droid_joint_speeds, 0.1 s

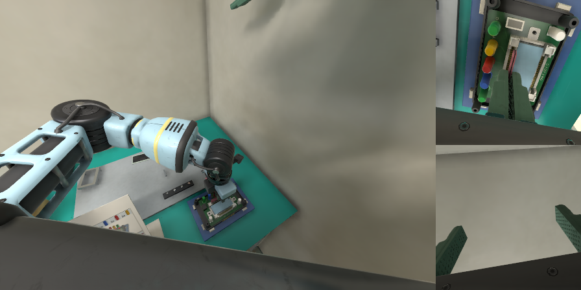R joints 161 2 -137 66 -27 19 -95, 632 54 1461, 76 56 -33, -17 -33 -93, 110. L joints 101 20 -104 113 -98 78 42, 357 38 932, 0 0 -100, -79 -62 0, 3. Torso joints 492. Base. Camera 128 11 1417, 69 9 -71, 14 -99 0

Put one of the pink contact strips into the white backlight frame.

[0.00, 0.00, 0.00, 0.00, 0.00, 0.00, 0.00, 0.00, -0.01, -0.01, -0.01, -0.01, -0.01, -0.01, 0.00, 1.00, 0.000, 0.000, 0.000, 0.00]
